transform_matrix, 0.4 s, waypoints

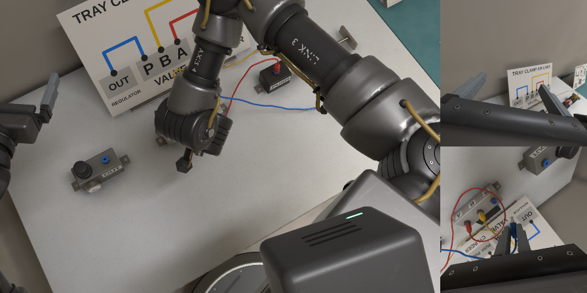R 512 -192 178, 67 -6 -74, 49 79 37, 13. L 667 -17 396, 59 -76 -27, -79 -61 -1, 110. Camera 154 34 1119, 22 -25 -94, -75 -66 0
right matrix: -0.560 0.493 0.665 0.512 0.616 0.785 -0.063 -0.192 -0.553 0.375 -0.744 0.178; gripper: 0.013
left matrix: 0.161 -0.791 0.591 0.667 -0.222 -0.612 -0.759 -0.017 0.962 -0.009 -0.274 0.396; gripper: 0.110

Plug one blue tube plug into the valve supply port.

right matrix: -0.646 0.318 0.694 0.521 0.220 0.948 -0.229 -0.199 -0.731 0.005 -0.683 0.125; gripper: 0.000
left matrix: 0.160 -0.791 0.591 0.667 -0.221 -0.612 -0.759 -0.016 0.962 -0.009 -0.273 0.397
